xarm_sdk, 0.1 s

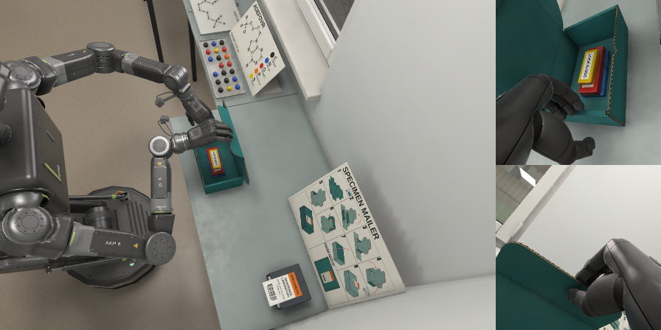R 589 -8 264, 84 0 -54, 54 1 84, 0, tips 15 39 124, 17 52 125, 4 52 125, -12 52 122, -28 55 110. L 519 133 92, 1 -1 -100, -53 85 -2, 40, tips 15 -20 124, 21 -74 125, 4 -75 125, -13 -75 121, -27 -77 109. Base. Camera 394 -531 1200, 22 37 -90, 95 -31 10
right.set_servo_cartesian([589.3, -8.2, 264.4, 122.5, 0.5, 90.4])
right.set_gripper_position(0)
right.move_thumb(14.6, 39.3, 123.7)
right.move_index(16.7, 51.6, 125.0)
right.move_middle(3.6, 52.3, 124.6)
right.move_ring(-12.5, 52.3, 122.4)
right.move_little(-28.2, 55.2, 110.2)
left.set_servo_cartesian([518.8, 133.0, 92.3, -179.1, 0.3, -148.0])
left.set_gripper_position(355)
left.move_thumb(15.1, -19.6, 124.0)
left.move_index(20.8, -74.1, 125.3)
left.move_middle(3.7, -75.3, 125.4)
left.move_ring(-12.7, -75.0, 121.4)
left.move_little(-27.3, -76.6, 108.9)
base.move(0.0, 0.0, 0.0)

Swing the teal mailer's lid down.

right.set_servo_cartesian([588.0, -9.9, 247.9, 111.8, 0.0, 89.9])
right.set_gripper_position(3)
right.move_thumb(18.8, 67.3, 110.4)
right.move_index(19.7, 36.5, 118.0)
right.move_middle(4.3, 47.2, 122.1)
right.move_ring(-12.1, 47.0, 120.4)
right.move_little(-26.2, 49.8, 108.4)
left.set_servo_cartesian([518.0, 133.7, 87.3, -179.9, -0.1, -148.0])
left.set_gripper_position(375)
left.move_thumb(15.2, -19.5, 124.0)
left.move_index(20.8, -74.3, 125.4)
left.move_middle(3.6, -79.3, 126.9)
left.move_ring(-12.7, -75.3, 121.4)
left.move_little(-27.3, -77.0, 108.9)
base.move(0.1, 0.1, 0.0)
